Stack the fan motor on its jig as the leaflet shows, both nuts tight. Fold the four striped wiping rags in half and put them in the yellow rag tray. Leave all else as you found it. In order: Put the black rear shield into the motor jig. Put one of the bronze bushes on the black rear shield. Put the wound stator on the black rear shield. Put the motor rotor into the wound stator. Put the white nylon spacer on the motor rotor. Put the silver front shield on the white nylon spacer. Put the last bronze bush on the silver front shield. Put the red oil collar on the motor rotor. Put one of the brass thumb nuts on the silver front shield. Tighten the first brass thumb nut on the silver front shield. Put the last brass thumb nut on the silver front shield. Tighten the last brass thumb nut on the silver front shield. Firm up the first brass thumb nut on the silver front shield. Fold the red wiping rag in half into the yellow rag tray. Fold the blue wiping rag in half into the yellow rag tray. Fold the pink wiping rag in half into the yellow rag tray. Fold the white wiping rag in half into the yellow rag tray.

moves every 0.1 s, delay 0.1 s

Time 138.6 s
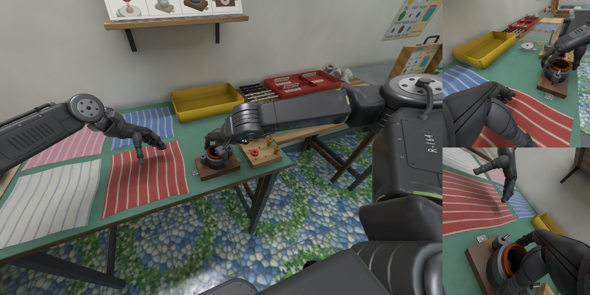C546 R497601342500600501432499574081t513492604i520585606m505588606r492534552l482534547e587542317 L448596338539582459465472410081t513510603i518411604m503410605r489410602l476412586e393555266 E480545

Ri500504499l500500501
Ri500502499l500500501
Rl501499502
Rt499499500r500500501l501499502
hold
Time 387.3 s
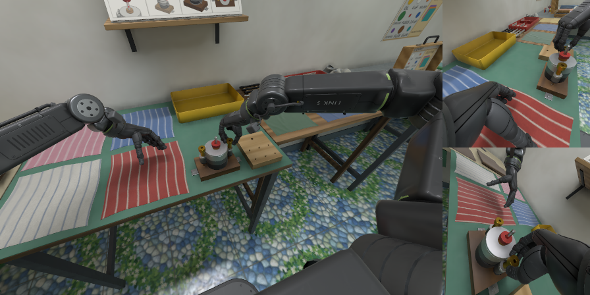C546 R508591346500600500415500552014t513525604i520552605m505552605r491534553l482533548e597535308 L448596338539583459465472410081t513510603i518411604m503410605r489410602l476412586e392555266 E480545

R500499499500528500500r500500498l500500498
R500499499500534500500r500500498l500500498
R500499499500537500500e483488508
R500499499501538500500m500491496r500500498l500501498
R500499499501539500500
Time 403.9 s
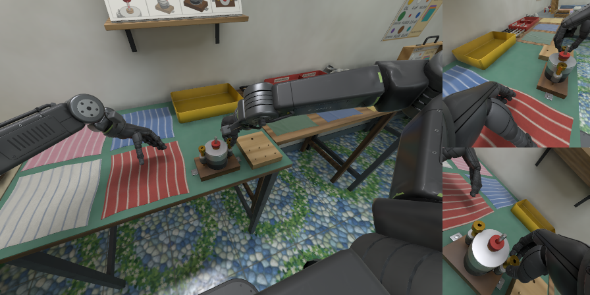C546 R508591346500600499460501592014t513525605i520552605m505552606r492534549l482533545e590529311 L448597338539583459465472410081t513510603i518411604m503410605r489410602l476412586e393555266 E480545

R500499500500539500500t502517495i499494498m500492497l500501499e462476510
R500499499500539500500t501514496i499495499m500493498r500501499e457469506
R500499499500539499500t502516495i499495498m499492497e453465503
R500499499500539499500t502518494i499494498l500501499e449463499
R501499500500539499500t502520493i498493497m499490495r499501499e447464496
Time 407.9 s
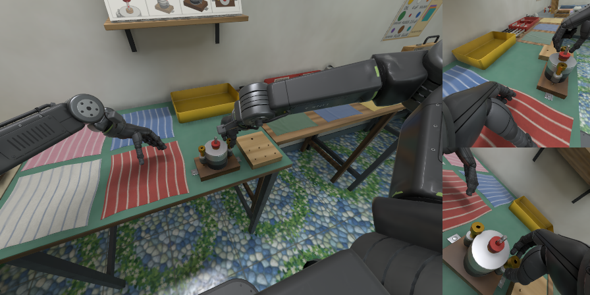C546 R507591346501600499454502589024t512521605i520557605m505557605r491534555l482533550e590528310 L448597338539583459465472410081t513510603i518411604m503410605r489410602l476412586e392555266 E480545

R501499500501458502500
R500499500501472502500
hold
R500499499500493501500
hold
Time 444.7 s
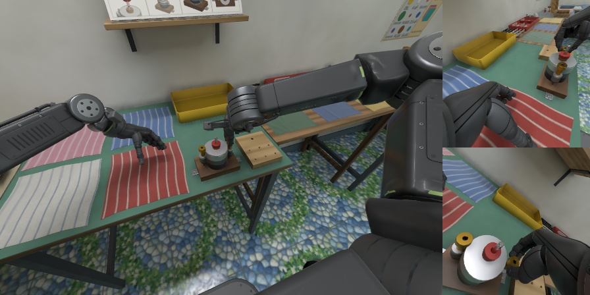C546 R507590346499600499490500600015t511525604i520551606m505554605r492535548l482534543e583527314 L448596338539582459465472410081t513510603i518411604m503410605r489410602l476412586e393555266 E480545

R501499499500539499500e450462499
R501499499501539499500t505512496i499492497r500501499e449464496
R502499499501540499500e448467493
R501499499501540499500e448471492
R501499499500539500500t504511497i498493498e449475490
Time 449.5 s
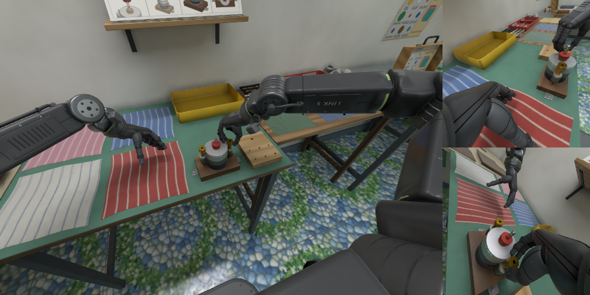C546 R507591346499600500415500552020t513522604i520555605m506555605r492534555l482533550e597535308 L448597338539582459465472410081t513510603i518411604m503410605r489410602l476412586e392555266 E480545

Rt500499500i500496500m499500500
Ri500495500
Rt500504499i499499499m500497498
Rt501511498i499496499m500493498r500500498l500500498
Ri499497498l501500498
Rt500511497i499495498m500493498r500500497
R500499499500503500500t500511497i499494498l501500498
R500500499500510500500i499495498r500500498
R500499499500519500500m499493497r500500498l500500498
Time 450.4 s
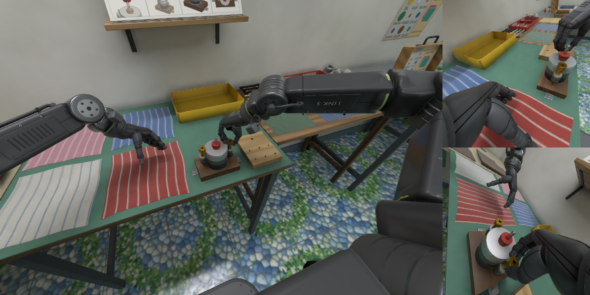C546 R507591346499600500415500553015t513524604i520551605m506553606r492534553l483533548e597535308 L448597338539582459465472410081t513510603i518411604m503410605r489410602l476412586e392555266 E480545

R500500499500528499500r500500498l500500498
R500499499500534499500
R500499499500537500500t502511497i499495499r500500498l500500498e483488508
R500499499501539500500
R500499500501539500500t505510497i499496499m500492497r500500498l500501498
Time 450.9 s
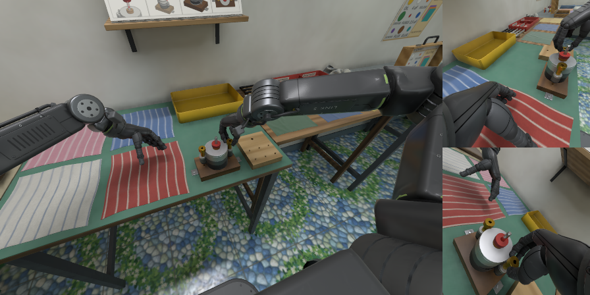C546 R507591346500600499438501578014t510525604i520551604m505553606r492534550l482533545e594532309 L448597338539582459465472410081t513510603i518411604m503410605r489410602l476412586e393555266 E480545

R500499499501539500500
R501499500500539500500t507511497i498495498m500491496r500501499e469484512
R501499499500539500500t508513496m499490495l500501499e465480511
R501499499500540500500t506515496i498494498m499489495e459472508
R502499499501540499500t504516495m499488495r499501499e455467505
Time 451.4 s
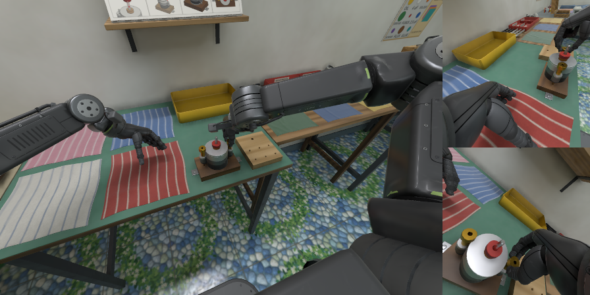C546 R507591346500600499485501599015t512525604i520550605m505553606r492534548l482534543e585526313 L448597338539582459465472410081t513510603i518411604m503410605r489410602l476412586e393555266 E480545

R501499499501540499500m500490496e450464501
R501499499500539499500i499493498m500489496e449464497
R502499499500539499500e448466494
R503499499500540499500e448469492
R504499498500540499500i499496499m499487494r500501499e447473490
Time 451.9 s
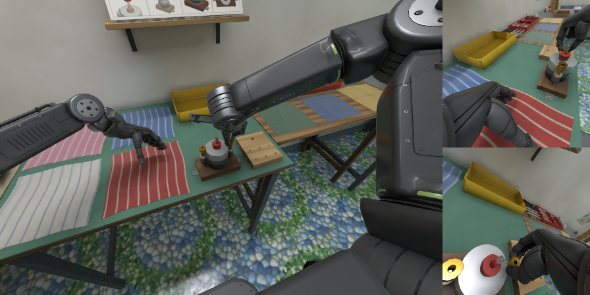C546 R507591346500600499536501593013t513526604i520549604m505554606r491535547l482535543e567513313 L448597338539582459465472410081t513510603i518411604m503410605r489410602l476412586e393555265 E480545

R504499498500538500500t501515495i499495498m499485493e451477489
R504499497500533500500e458482489
R503499498500525500500e468488492
hold
Rt501516495i497493498m501488495
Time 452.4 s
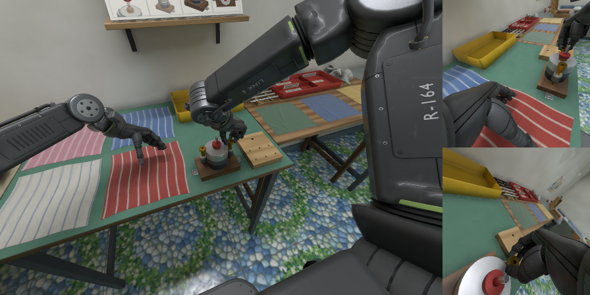C546 R508591346500600500574500567013t514526604i521550605m504552605r491536547l482535542e550504309 L448597338539582459465472410081t513510603i518411604m503410605r489410602l476412586e393555265 E480545

R502500498500503500500
hold
hold
hold
Rt501509498i499496499m500494498
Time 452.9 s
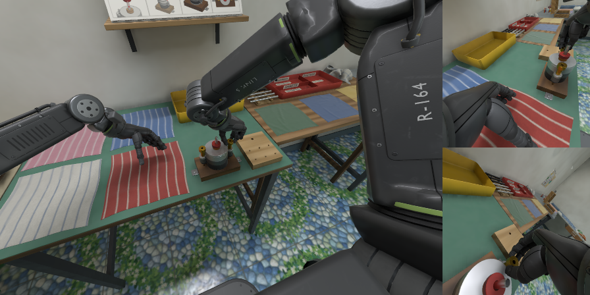C546 R508591346500600500578500562014t513525604i520551605m505552605r491536547l482535542e547503309 L448597338539582459465472410081t513510603i518411604m503410605r489410602l476412586e393555265 E480545

Rt500501500i501500500m499500500
Rt500499500i500501500m500501500
Rt500499500i500502500m500502500
Rt500498500i499502500m500502500
Rt500497500i500502500m500503500
Rt500497500i500503500m500503500
R500499499t500498500
Rt499500500i500503500m500502500r500500501l500499502
Rr500499503l500499503
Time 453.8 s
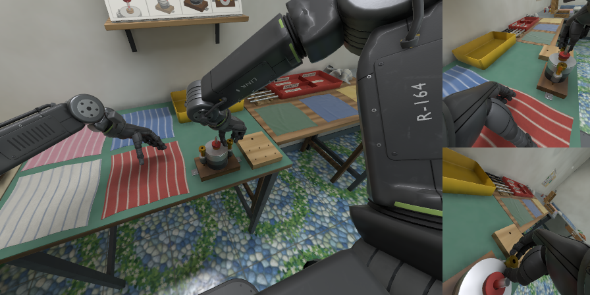C546 R508591346500600500578500562024t513520605i520556606m505557606r491536547l482535542e547504309 L448597338539582459465472410081t513510603i518411604m503410605r489410602l476412586e393555266 E480545

R501499499500494500500l500499505
R501499499500484500500r500498505
R501499499500471500500r500500504
R500500499500459500500r500500502
R500500499500450501500r500500502l500500501e548510503
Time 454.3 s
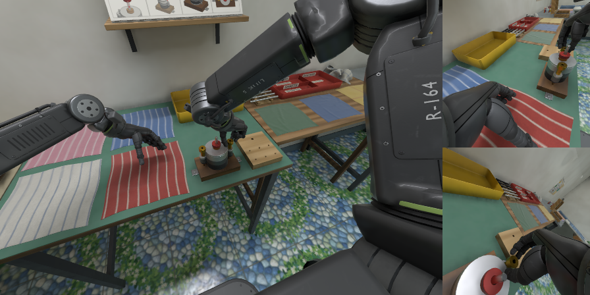C546 R508591346500600500566500575025t513521605i520558606m505558606r491534552l482534548e550503308 L448597338539582459465472410081t513510603i518411604m503410605r489410602l476412586e393555266 E480545

R499500498500445501500l500500501e565527509
R499499498500443501500r500500502e578545513
R500499498500442501500r500500502l501500501e581559511
R501499499501442501500e577566506
R502499500501443501500e568564499
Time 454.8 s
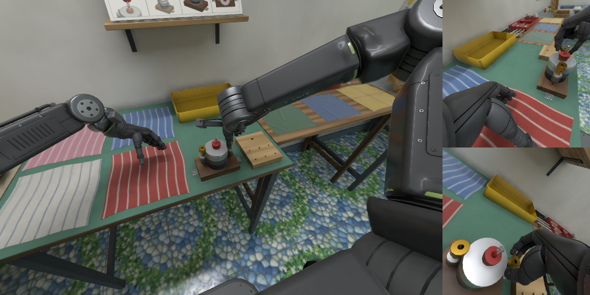C546 R507591346500600498498502600025t513521605i520558606m505558606r492534555l482533549e573513311 L448597338539582459465472410081t513510603i518411604m503410605r489410602l476412586e392555266 E480545

R502499500501443501500l500500501
R502499500501443501500e542543490
R501499499501446502500l500499501
R500499498501452502500
R498498497501464502500i501498499m500500499
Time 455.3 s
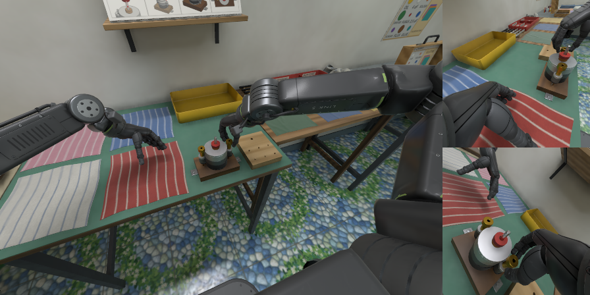C546 R507591346501600499431502572025t513521605i518559606m505558606r492534555l482533550e593532309 L447597338539583459465472410081t513510603i518411604m503410605r489410602l476412586e392555265 E480545

R497498496501478502500i502498499
hold
R500499499500496501500
R501500500
hold
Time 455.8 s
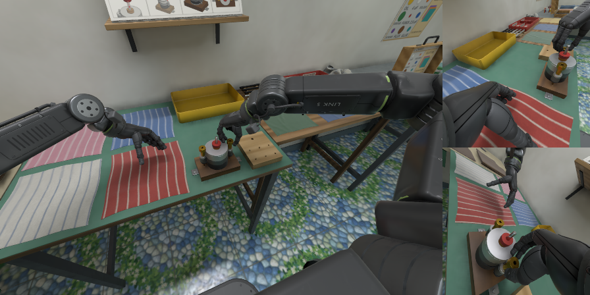C546 R507590346500600500415500553024t513521605i520557605m505558605r492534555l482533550e597536308 L448597338539583459465472410081t513510603i518411604m503410605r489410602l476412586e393555266 E480545

hold
hold
Rt500506500i500497501m500496501
hold
Ri500496500m500495500
Rt500500499i500494500m500494500
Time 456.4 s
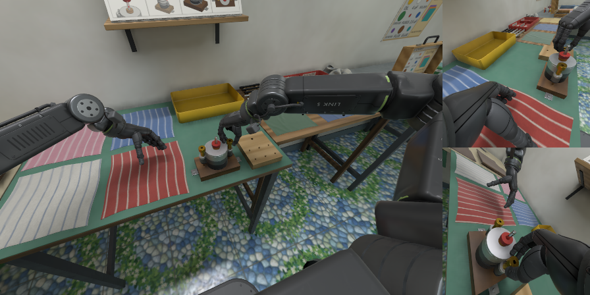C546 R507591346499600500415500552019t513524605i520555606m505555606r492534555l482533550e597536308 L448597338539583459465472410081t513510603i518411604m503410605r489410602l476412586e392555266 E480545

Ri500494499m500498499
Ri500496500
Rt501510498i499498499m500496498l500500499
Rt501517496i499497498m500494497r500500497l501500498
Ri499496498m500493498
Ri499495498l501501498
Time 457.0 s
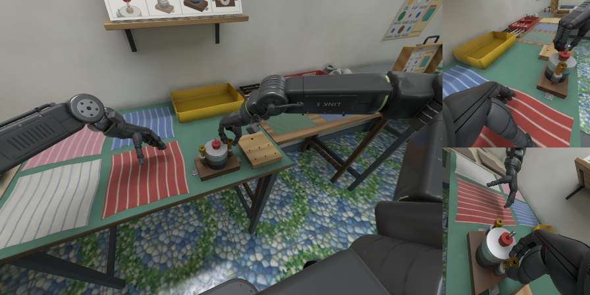C546 R507591346499600500415500552015t513524604i520551605m505553605r492534555l482533549e597536308 L448597338539582459465472410081t513510603i518411604m503410605r489410602l476412586e392555266 E480545

R499499499500504500500t501513496m499493497r500500498l501500498
R499499499500510500500m499492497r500500498
R499499499500519499500t500513496r500500498l500500498
R500499500500527499500
R500499500500534500500r500500498l500500498
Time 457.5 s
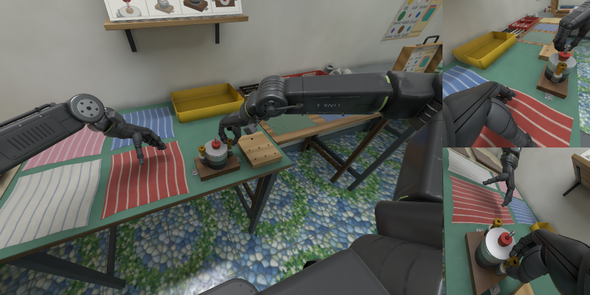C546 R507591346500600500419500559014t512525604i520551605m505553606r492534551l483533547e597535308 L448597338539582459465472410081t513510603i518411604m503410605r489410602l476412586e392555266 E480545

R500499500501537500500
R500499500501539500500
R500499500501539500500t505513497r500501498l500501499e476486512
R500499500500539500500t506514496i499494498l500501499
R500499500500539500500t508514496m500491496e468483513
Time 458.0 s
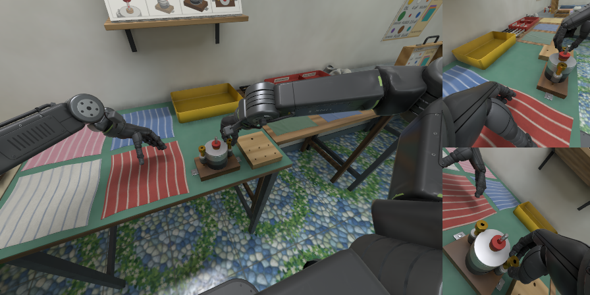C546 R507591346500600499455500589014t509526604i520551605m505553606r492534549l482533545e591532311 L448597338539582459465472410081t513510603i518411604m503410605r489410602l476412586e392555266 E480545

R500499499500540500500t509516495r500501499l500501499e464476511
R500499499501540500500t510518494i498493497m500490495e458468508
R500499499501540499500i497491497m500491496e453463504
R499499499501539499500t511518494r499501499l500501499e450462501
R501499499500539499500i498492498e449463497
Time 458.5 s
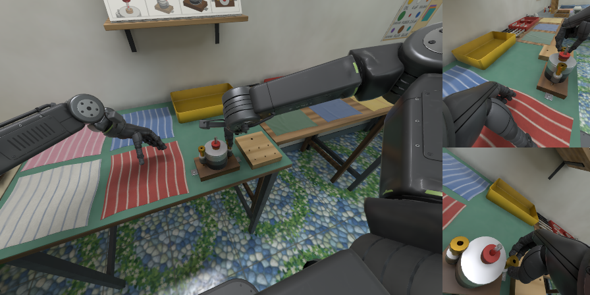C546 R507591346499600499506501600014t510526604i521551605m505553605r492535548l482535543e578523315 L448597338539583459465472410081t513510603i518411604m503410605r489410602l476412586e392555266 E480545

R501499499500539499500e448465495
R503499499500540499500t504517494m499488495e448468492
R504499498500540499500t499514495m499487495e448472490
R504499497500538500500e452477489
R504498497500533500500t494510497m499485494e458482490
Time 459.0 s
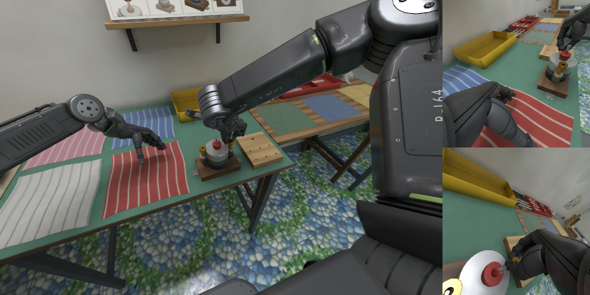C546 R507591346500600499554500584007t520532603i520547604m506554605r491536547l482535542e560509312 L448597338539582459465472410081t513510603i518411604m503410605r489410602l476412586e393555265 E480545

R504498496500525500500e468488492
hold
Rt495514495i499496498m498486494
hold
hold
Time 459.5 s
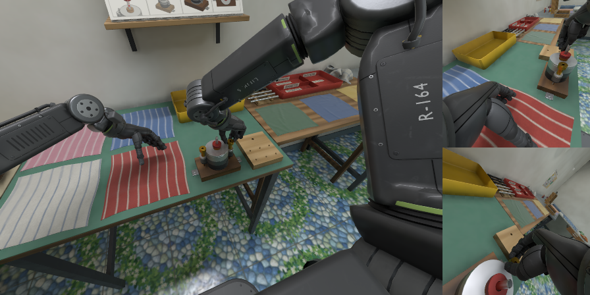C546 R508590346500600500578500563009t517529604i520547604m506554606r491536547l482535542e549504308 L448597337539582459465472410081t513510603i518411604m503410605r489410602l476412586e393555265 E480545

Rt494515495i499497499
hold
Rt497507497i499499499m500493497
Rt501500500i500499500m500499500
Rt500499500i500501500m500501500
R503500496t500499500i500501500m500501500
Rt498498500i499501500m500502500
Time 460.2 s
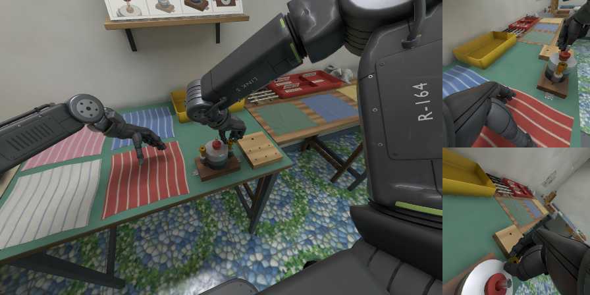C546 R508590346500600500578500562012t518527604i520549605m505555606r491536547l482535542e548504308 L448597337539582459465472410081t513510603i518411604m503410605r489410602l476412586e393555265 E480545

Rt498498500i499500499m500503500
Rt496496499i499503499r500499503l500499503
Rt494496499i499505499m500501499
Rt493496499i499506500r500498506l501498505
R501500499500500500500t497498500i500504501l500499502
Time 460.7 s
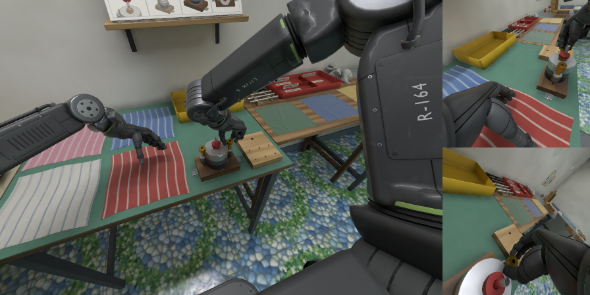C546 R508591346500600500578500562022t516522604i520555604m505558606r491535549l481535544e548504309 L448597338539582459465472410081t513510603i518411604m503410605r489410602l476412586e393555266 E480545

Rt499500501i500501501r500500503l501498503
R500500500r500500502l501499502e495498498
R500499500500495500500l501499502e498496496
R500499500500485500500r500500502e505495495
R500499499500471500500l500500501
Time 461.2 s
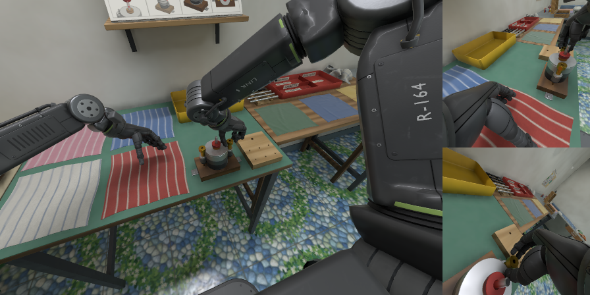C546 R508591346500600500578500563024t512521605i520558605m505558605r491534554l482532549e547503309 L448597338539582459465472410081t513510603i518411604m503410605r489410602l476412586e393555266 E480545

R501499499500459500500
R500500498500450501500e549509503
R500500498500445501500e567526511
R499500498500443501500e579545515
R500499499500442501500e582558513
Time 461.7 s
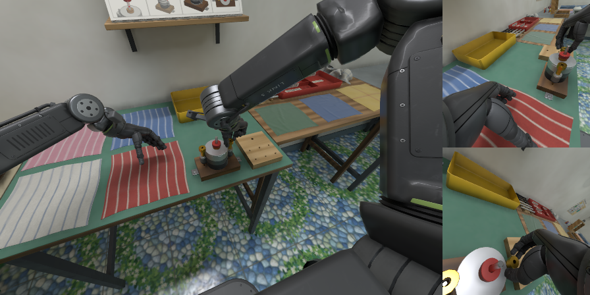C546 R508591347500600499537501593024t512521605i519558605m505558605r491534555l482532550e560504309 L448596338539582459465472410081t513510603i518411604m503410605r489410602l476412586e393555266 E480545

R501499499501442501500e578566507
R502499499501442501500e570567500
R502499500501443501500
R503499500501443501500
R502498500501446502500
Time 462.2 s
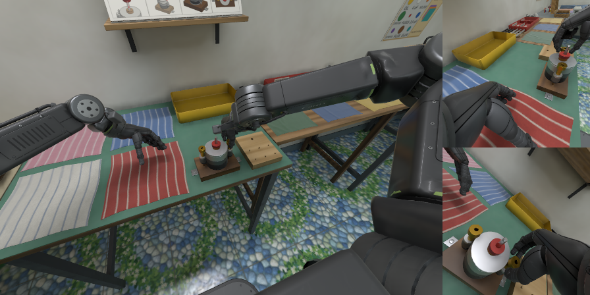C546 R507591346501600498461502592024t513521605i519558605m505558605r491534555l482532550e588526311 L448597338539583459465472410081t513510603i518411604m503410605r489410602l476412586e392555266 E480545

R500498499501452502500i501499500
R498498498501464502500
R497498497501478502500i503498500
hold
hold
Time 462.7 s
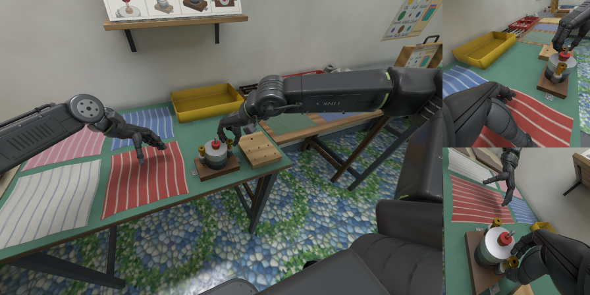C546 R507590346500600500417500555024t513521605i520558605m505558605r491534555l482532550e596534308 L448597338539583459465472410081t513510603i518411604m503410605r489410602l476412586e392555265 E480545

Ri500501500
Ri499501500
hold
Rt500506500i500495500m500495500
Ri500495500
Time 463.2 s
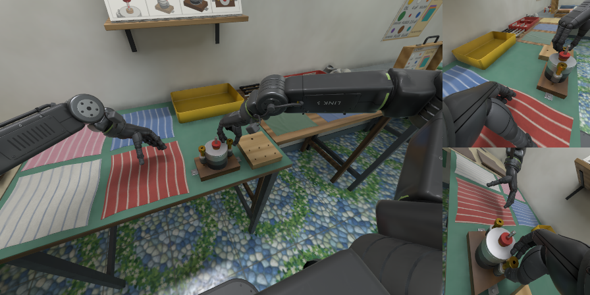C546 R507591346499600500415500552024t513521605i520558605m505558605r491534555l482532550e597534308 L448597338539582459465472410081t513510603i518411604m503410605r489410602l476412586e392555266 E480545

Rt500506500i500495500m500495500
Rt500501499i500495500m500495500
Ri500495500m500499500
Rt500505499i500499500m500498499
Rt501516496i499497498m500495497r500500499
Rt502524492i498493497m500491496r500500498l501501498
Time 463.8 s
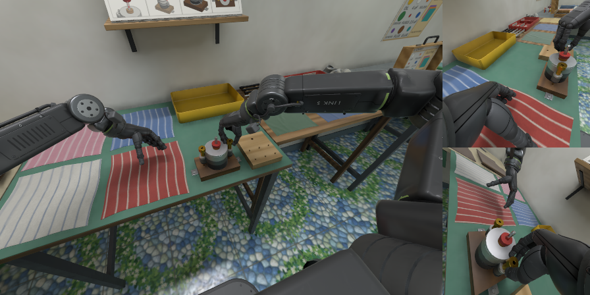C546 R507591346499600500415500552017t512522605i520551606m505553606r491534555l482532550e597534308 L448597338539582459465472410081t513510603i518411604m503410605r489410602l476412586e393555266 E480545

R500500499500503500500t502522493
R499500500500507500500t502522492i499492497m500490496r500500498
R499500500500514499500t501523491i498490496m499489495r500500498l500500498
R500499500500520499500t502526490i498490496m499488495r500500498
R500499500500525500500t502527489i498490496m499487494r500500498l500500498
